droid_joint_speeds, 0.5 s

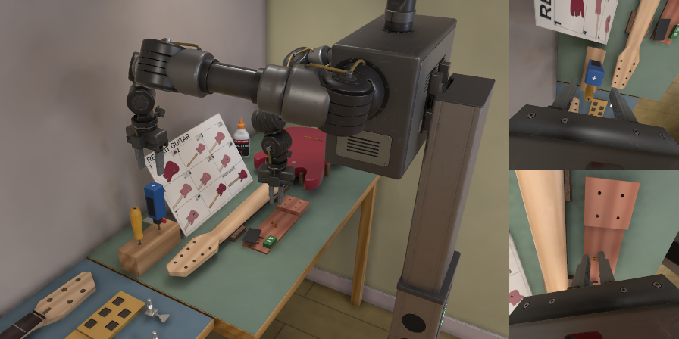R joints 70 11 -114 98 -64 -23 68, 397 -94 79, 0 0 -100, -95 -30 0, 16. L joints 98 15 -119 67 -68 17 52, 635 210 286, 0 0 -100, -100 2 0, 60. Torso joints 939. Base. Camera -228 1084 951, 45 -75 -49, -86 -51 -1

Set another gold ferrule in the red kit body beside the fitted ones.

[-0.09, -0.17, -0.02, -0.22, 0.05, 0.01, -0.09, 0.85, 0.00, 0.00, 0.00, 0.00, 0.00, 0.00, 0.00, 0.46, 0.001, 0.000, 0.000, 0.000]
